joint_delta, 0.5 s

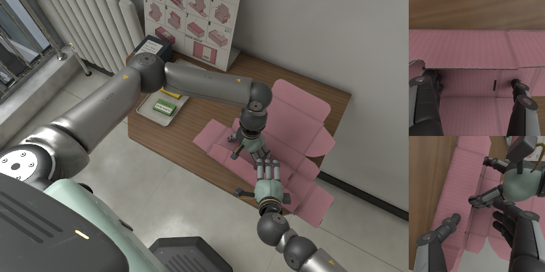R joints 66 46 -109 125 5 -47 76, 503 -14 82, 65 50 -58, 46 35 82, 61, tips 0 -40 145, 23 38 147, 0 38 147, -23 38 147. L joints 78 19 -95 80 -79 -9 60, 550 88 17, 0 0 -100, -1 100 0, 126, tips 0 76 144, 23 -74 146, 0 -74 146, -23 -74 146. Torso joints 743. Base. Camera 185 -116 913, 31 35 -88, 68 -73 -6

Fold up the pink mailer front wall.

R523557484523474616455494t500506500i500500501m500500501r500500501 L498494494497497497498492t500499501i500503501m500503501r500501500 T499 B500500500
